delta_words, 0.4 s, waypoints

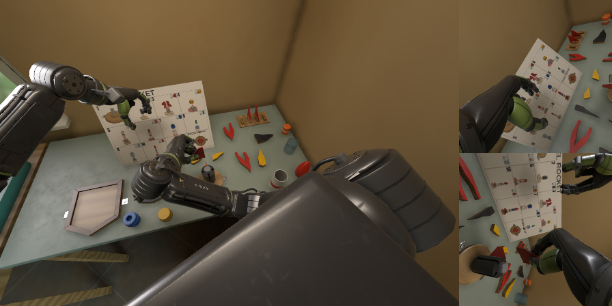R -115 477 312, 56 74 37, -48 -8 87, 0, tips 15 41 123, 22 52 125, 7 52 124, -10 43 56, -22 42 51. L -295 401 406, 0 100 0, -31 0 -95, 62, tips 15 -8 125, 24 -85 126, 7 -85 126, -10 -40 66, -22 -39 60. Base. Camera 674, 0 83 55, 100 0 0

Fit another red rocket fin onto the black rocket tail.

R left 6 down 9 near 12 cw 3t504535480i496481490m497483490r500500500l501500500 L right 0 open 1t500500500m500499500r500500500l501500499
